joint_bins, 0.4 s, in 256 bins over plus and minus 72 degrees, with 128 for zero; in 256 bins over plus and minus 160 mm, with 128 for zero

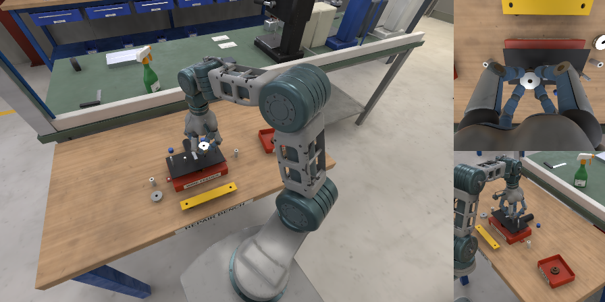R joints 71 -88 16 97 0 68 -22, 480 -40 136, 0 0 -100, 77 64 -1, 34, tips 0 -25 157, 27 0 157, 0 27 157, -26 0 157. Torso joints 557. Base. Camera 8 126 685, 56 -31 -76, -48 -88 0

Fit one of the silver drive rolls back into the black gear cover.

128 128 129 129 128 126 128 30 128 128 128 127 127 128 128 128 128 128 127 128 128 128 128 128
